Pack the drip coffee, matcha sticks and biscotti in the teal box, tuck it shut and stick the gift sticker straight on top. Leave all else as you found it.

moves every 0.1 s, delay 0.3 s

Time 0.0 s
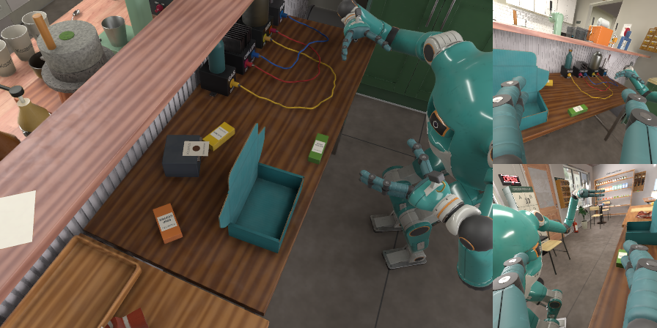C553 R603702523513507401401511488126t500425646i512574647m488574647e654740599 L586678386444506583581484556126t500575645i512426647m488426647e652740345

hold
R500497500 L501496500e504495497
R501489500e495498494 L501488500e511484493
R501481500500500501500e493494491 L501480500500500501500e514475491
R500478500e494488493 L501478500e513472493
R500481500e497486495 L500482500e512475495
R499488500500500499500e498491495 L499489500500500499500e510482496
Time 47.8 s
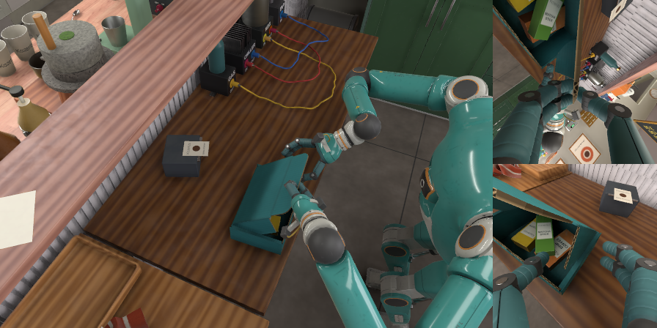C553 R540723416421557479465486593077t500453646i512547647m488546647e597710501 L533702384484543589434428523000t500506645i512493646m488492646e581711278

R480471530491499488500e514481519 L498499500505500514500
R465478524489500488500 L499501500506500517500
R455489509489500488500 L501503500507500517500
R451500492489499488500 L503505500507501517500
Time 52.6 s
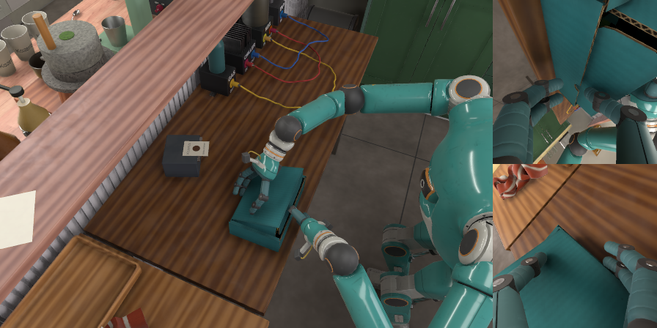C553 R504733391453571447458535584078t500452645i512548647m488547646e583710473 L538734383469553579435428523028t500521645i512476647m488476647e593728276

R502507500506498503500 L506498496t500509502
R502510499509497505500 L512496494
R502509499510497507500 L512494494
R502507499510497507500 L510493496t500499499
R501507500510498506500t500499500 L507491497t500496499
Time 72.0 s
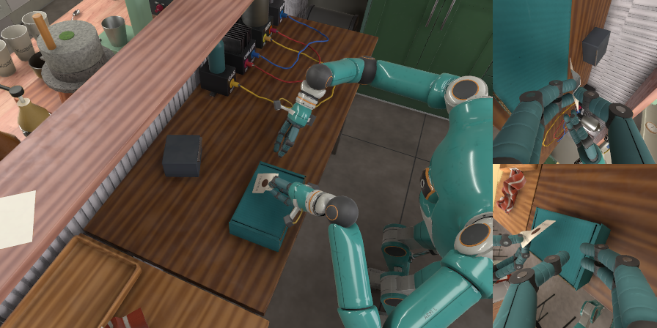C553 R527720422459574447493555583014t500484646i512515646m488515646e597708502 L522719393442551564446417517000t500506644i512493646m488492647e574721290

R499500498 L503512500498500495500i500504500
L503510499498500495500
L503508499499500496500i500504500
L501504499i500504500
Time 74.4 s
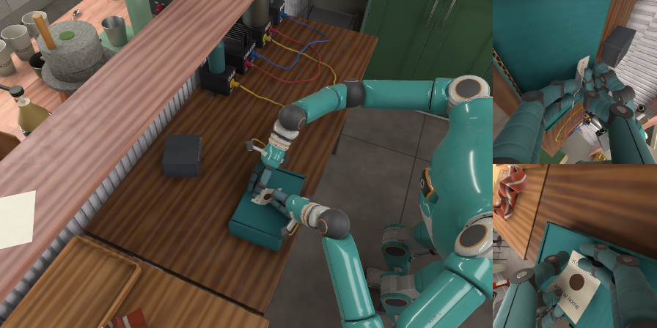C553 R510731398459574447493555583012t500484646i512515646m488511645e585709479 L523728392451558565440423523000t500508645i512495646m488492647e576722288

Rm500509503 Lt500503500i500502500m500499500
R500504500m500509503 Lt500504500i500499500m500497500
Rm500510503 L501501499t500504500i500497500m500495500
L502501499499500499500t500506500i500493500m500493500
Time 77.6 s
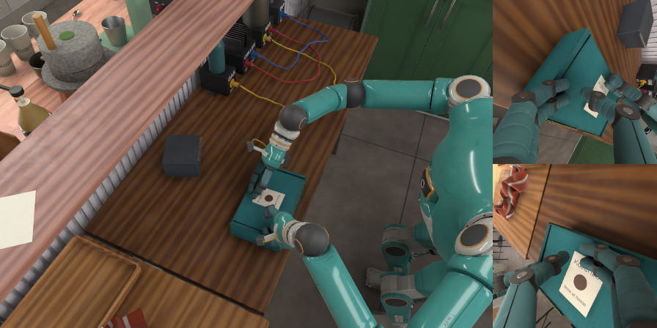C553 R510730397459574446492556583014t500484646i512515646m488514646e585709479 L517731374465574557479434573012t500516645i512486647m488487646e577708281

R505505513501499499500m500520504
R507505516
R505505511 Lm500495501
R500506501m500518504
R495506490 Li500499500m500495501
R492506482 L499502500500500500500
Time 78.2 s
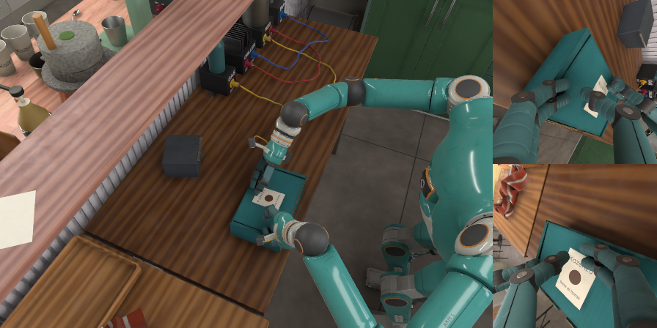C553 R512730401460574446492556583015t500484646i512515646m488516647e586710483 L517731374465574557479434573013t500516645i512485647m488487646e577708281

R490507478m500514504 Lm500495501
R496508479m500512503
R507509484m500510503
R515510493m500509503
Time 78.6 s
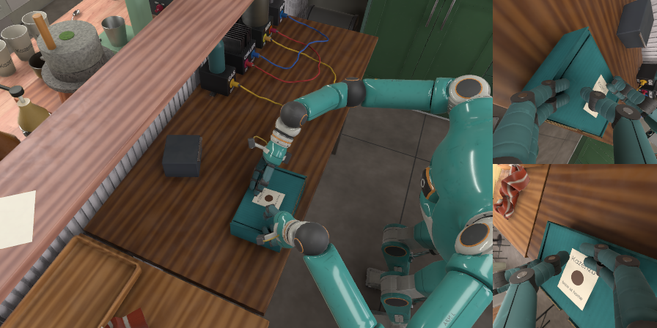C553 R510729397460574447492555583017t500484646i512515646m488521648e584708477 L517731374465574557480435573014t500516645i512485647m488486646e577708281

R514509507m500508503e507507516
R511508517m500508503e509505521 Lm500495502
R509507521m500510503 Lm500494502
R511506517m500512503
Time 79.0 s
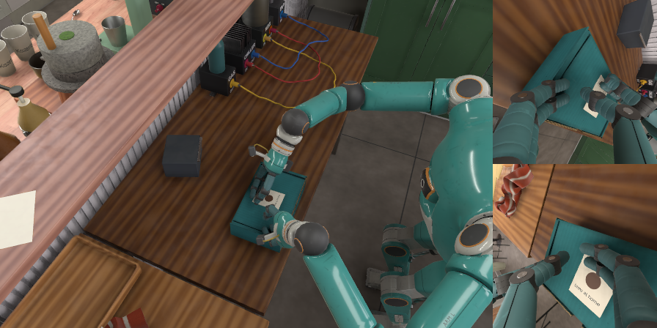C553 R513730392460574447491555583015t500484646i512515646m488518648e584710478 L517731374465574557479435573013t500516645i512485646m488486646e577708281

R516505506
R515506494
R506506484
R497507479m500512502
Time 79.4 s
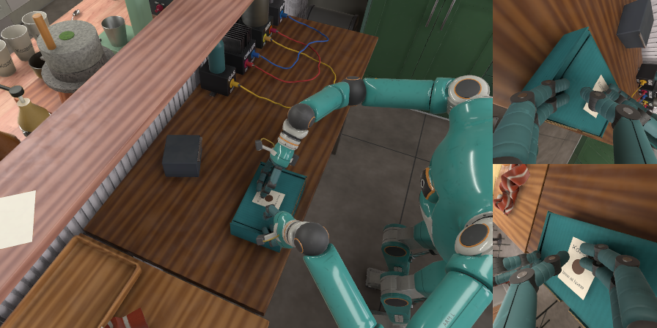C553 R517730399459574446492555583013t500484646i512515646m488514647e587711485 L517730374465574557479434573014t500516645i512485646m488485647e577708281

R492507478m500510502
R496507480m500510502
R507507485
R515507494m500509502
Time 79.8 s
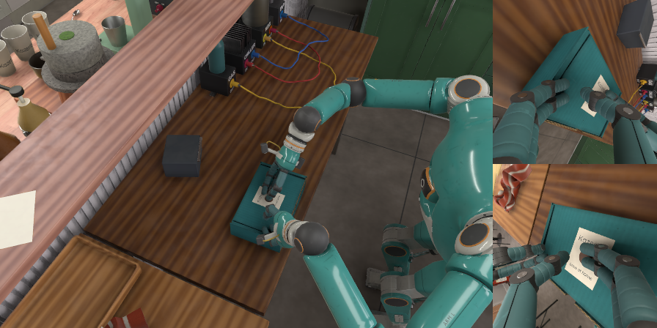C553 R519730393460574447492555583015t500484646i512515646m488517647e585711479 L517730374465574557479435573014t500516645i512485646m488485647e577708281

R515507506
R511506517m500509503e509504520
R509505522m500509503
R507505519m500510503
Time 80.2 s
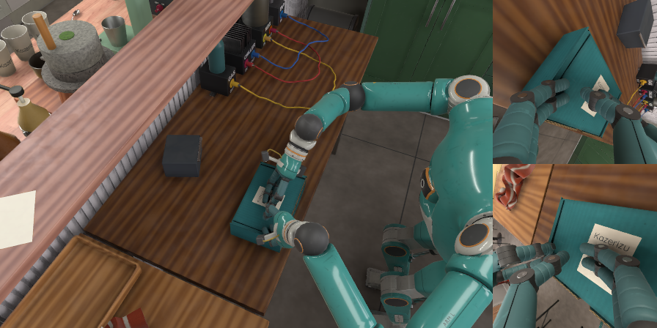C553 R522731389460574446491555583015t500484646i512515646m488516647e586712480 L517730374465574557479434573014t500516645i512485646m488485647e577708281

Lm500494501
R501504504m500511503
hold
Rm500512504 Lm500494501
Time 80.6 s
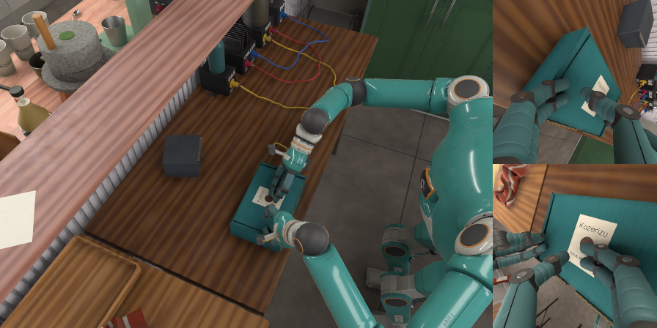C553 R526731396460574446492556583013t500484646i512515646m488514646e588713486 L517730374465574557479434573014t500516645i512485646m488485647e577708281

R500499501t500493500i500508501m500521503 L499498499t500508500i500492500m500486500
R500488501t500484500i500516501m500532501 L499488499t500516500i500481500m500475499
R502478506t500484500i500517500m500535499 L499477495499501501500t500516500m500471499
R506473514501500502500m500527497 L499470489498504503500i500489500m500480499
R511473523502500503500m500500499 L500470483497508505500i500496500m500499500
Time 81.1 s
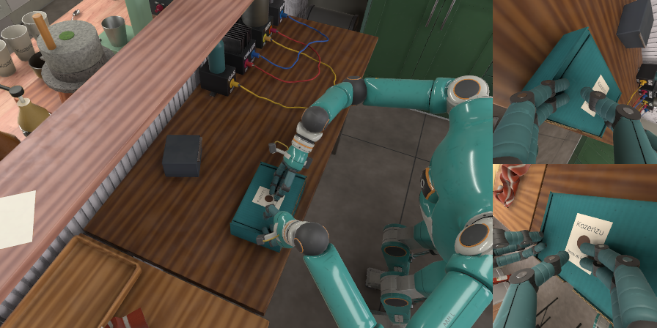C553 R526730396460574446492555583022t500480646i512519647m488520647e588711486 L517730374465574557479435573022t500520645i512481647m488481646e577707281

R515478531503501503500i500502500m500488500 L499475476496511507500t500502500m500507501
R517484535504501504500m500485500e516489531 L499481473496512508500m500508501
R517486537504501504500m500491500e519489532 L499483473496512508500
R517486537504501503500 L499485476496511507500
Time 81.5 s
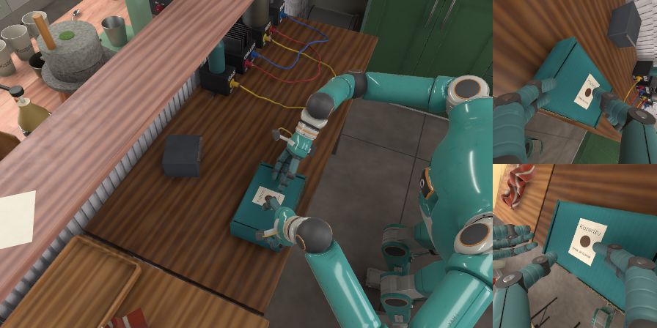C553 R529719403458574448491553584055t500467646i512533647m488545646e590706493 L517718368465574557489436576053t500533645i512467647m488461646e579700278

R517486536504501503500 L499488483497508505500
R515488531503500503500 L500494490498505502500
R511491524502500502500 L500497496499502501500
R507495515502500501500
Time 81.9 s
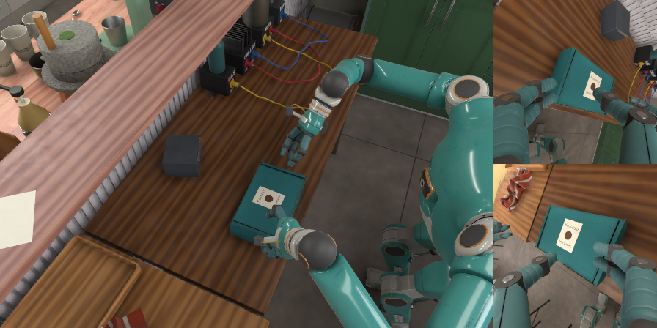C553 R536713419452575453489548587050t500466646i512533647m488534646e599702506 L516710357466574558509441580050t500534645i512467647m488467647e584696273

hold
hold
R500500500
hold
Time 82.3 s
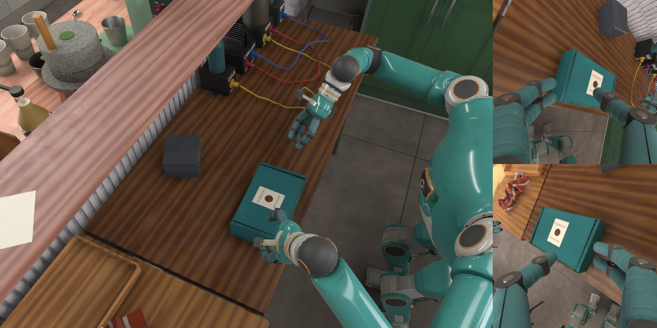C553 R540710429450574456488545589050t500466646i512533647m488533646e603701511 L516709356467574558512442581050t500534645i512467647m488467647e584695273

hold
hold
hold
hold
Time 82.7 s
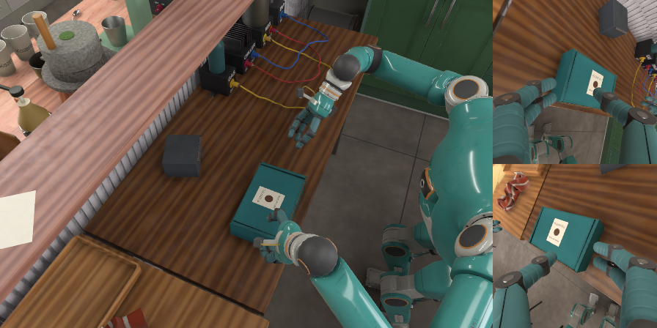C553 R540709429450574456488545589050t500466646i512533647m488533646e603701511 L516709356467574558512442581050t500534645i512467647m488467647e584695273

hold
hold
hold
hold
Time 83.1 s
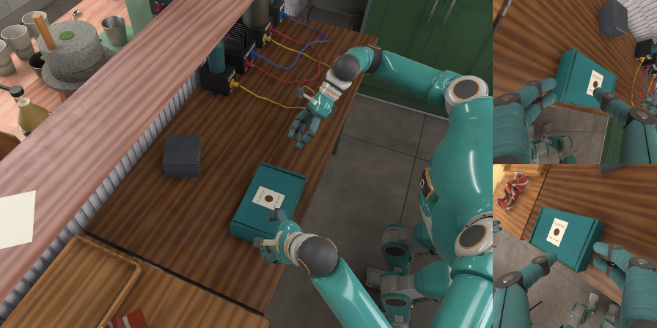C553 R540709429450575456488545589050t500466646i512533647m488533646e603701511 L516709356467574558512442581050t500534645i512467647m488467647e584695273

hold
hold
hold
hold
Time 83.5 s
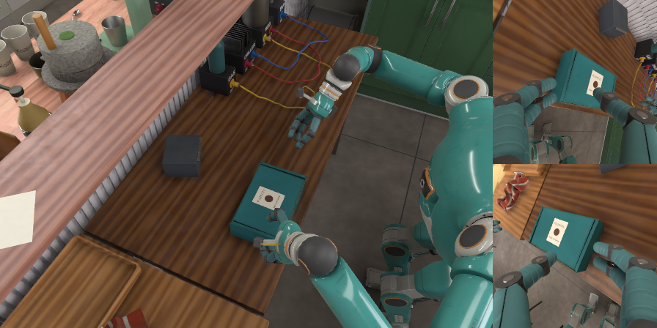C553 R540709429450575456488545589050t500466646i512533647m488533646e603701511 L516709356467574558512442581050t500534645i512467647m488467647e584695273

done
